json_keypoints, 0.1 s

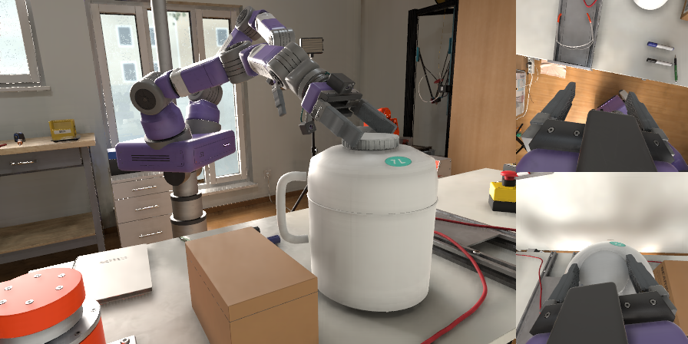R 699 -526 1063, 71 -45 -54, -53 -85 0, 86. L 478 -94 1081, 24 -24 -94, -70 -71 0, 94. Camera 711 -1111 1134, -33 92 -22, 94 33 -5
{"right": {"points": [613.8, -471.9, 1128.4, 727.2, -480.6, 1062.8, 670.8, -570.6, 1063.2]}, "left": {"points": [448.5, -64.9, 1193.4, 437.8, -134.5, 1080.8, 517.7, -53.2, 1080.6]}}

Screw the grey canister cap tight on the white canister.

{"right": {"points": [624.8, -456.8, 1127.4, 731.7, -487.5, 1061.9, 669.2, -559.0, 1062.3]}, "left": {"points": [448.6, -64.9, 1193.5, 437.9, -134.5, 1080.9, 517.8, -53.3, 1080.7]}}
